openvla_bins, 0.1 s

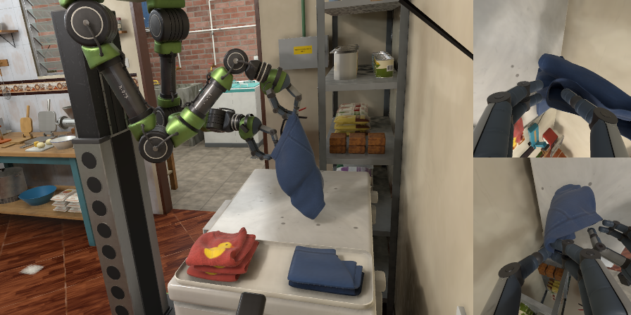R 174 -140 1157, 52 75 41, -84 36 41, 0, tips 0 -9 145, 12 6 147, -12 4 147. L 121 -21 1254, 67 71 -21, 58 -68 -45, 28, tips 0 23 146, 12 -22 146, -12 -22 146. Base. Camera 598, -9 -95 -30

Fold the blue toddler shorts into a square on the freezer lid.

128 128 128 128 128 128 0 128 128 128 128 128 128 128 128 128 130 131 127 128 128 128 57 128 128 128 128 128 128 128 128 128 128 128 128
